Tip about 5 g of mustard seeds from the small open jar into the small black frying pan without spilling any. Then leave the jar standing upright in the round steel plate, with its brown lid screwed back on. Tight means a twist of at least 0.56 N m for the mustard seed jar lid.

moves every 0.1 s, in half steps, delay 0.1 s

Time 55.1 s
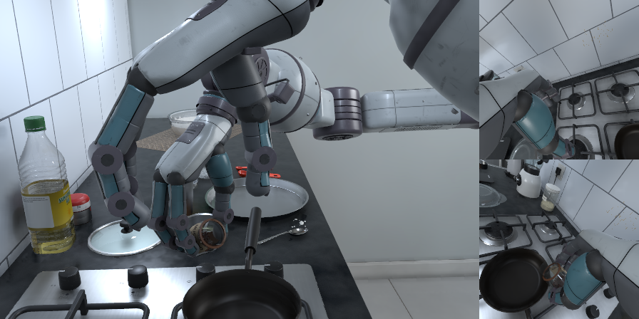C519 R486580390506600493425500433038t522527653i533584655m509585654e556561505 L492538335500600500591500541089t521497653i530387655m506387654e604545304

R506512493528500525500
R507510492528500525500
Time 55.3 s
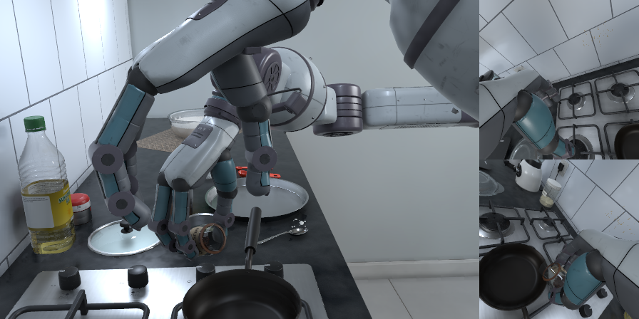C519 R486582389496600505425500433038t522527653i533584655m509585654e556558503 L492538335500600500591500541089t521497653i530387655m506387654e604545304

R509508490528500525500
R510506488530500526500
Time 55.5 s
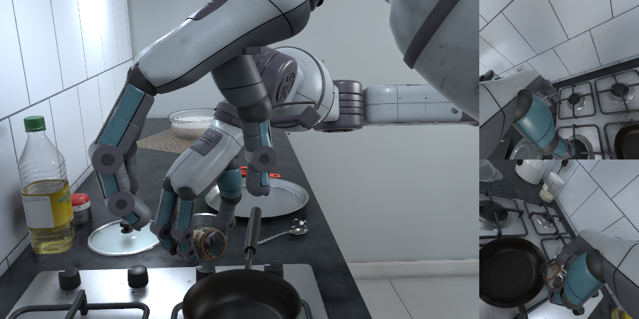C519 R486582389489599512425500433038t522527653i533584655m509585654e556556501 L492538335500600500591500541089t521497653i530387655m506387654e604545304

R512506489530500526500e502464471 L500500500
R510506486528500525500e503464470
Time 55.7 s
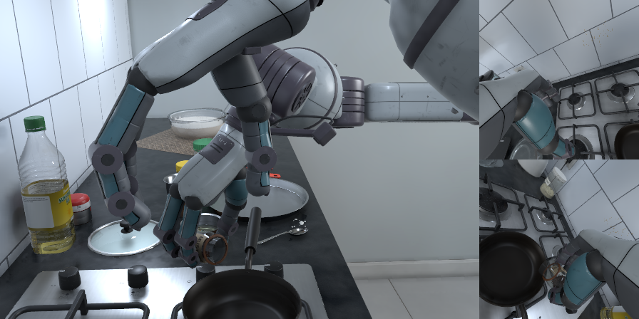C519 R487583388480595522425500433038t522527653i533584655m509585654e556552498 L492538335500600500591500541089t521497653i530387655m506387654e604545304

R512504487528500525500
R512506487528500525500
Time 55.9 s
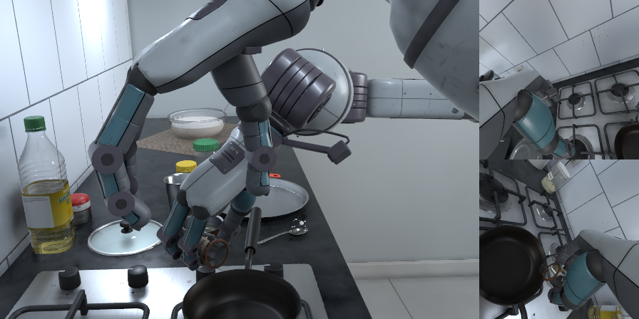C519 R488583387472591531425500433038t522527653i534584655m509585654e556549495 L492538335500600500591500541089t521497653i530387655m506387654e604545304

R510504488526500524500
R510506488523500521500
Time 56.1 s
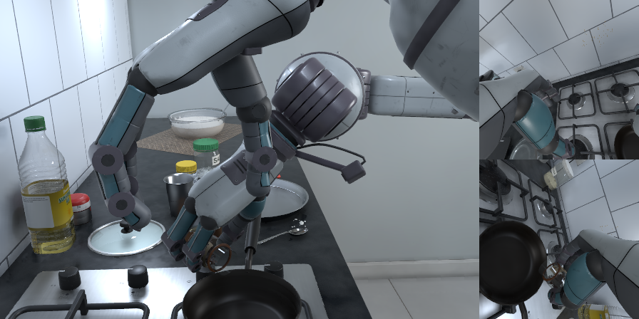C519 R488584387465585540425500434038t522527653i534584655m509585654e557547492 L492538335500600500591500541089t521497653i530387655m506387654e604545304

R509502490521500519500
R512504489521500519500
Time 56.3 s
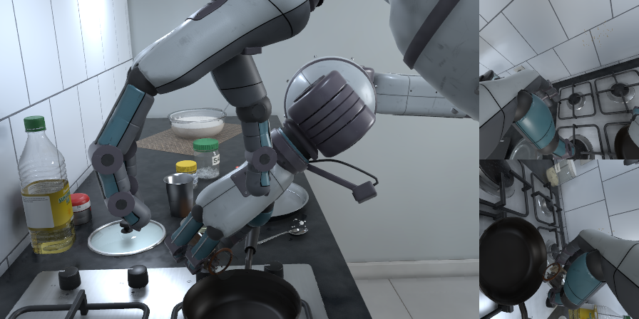C519 R489584386459578546425500434038t522527653i534584655m509585654e557545489 L492538335500600500591500541089t521497653i530387655m506387654e604545304

R509504490521500519500
R510504488520500518500
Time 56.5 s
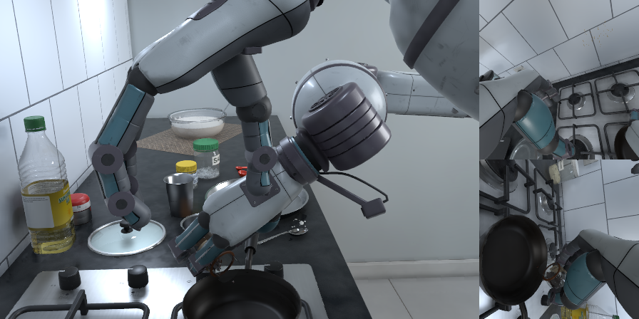C519 R490584385452570553425500433038t522527653i534584655m509585654e558544486 L492538335500600500591500541089t521497653i530387655m506387654e604545304

R507502490520500516500
R509504490520500516500e505506468
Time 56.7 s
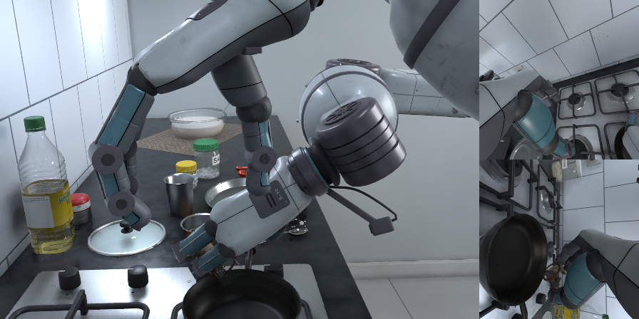C519 R490584384449565556425500434038t522527653i534584655m509585654e558543482 L492538335500600500591500541089t521497653i530387655m506387654e604545304

R509504490520500516500e504518472
R509504490518500516500e504522474
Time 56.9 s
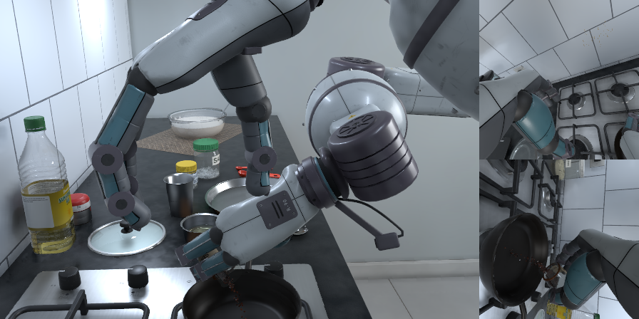C519 R491584383445556562425500433038t522527653i534584655m509585654e559544480 L492538335500600500591500541089t521497653i530387655m506387654e604545304

R507504492516500515500e504518474
R506500493511500512500e502518480
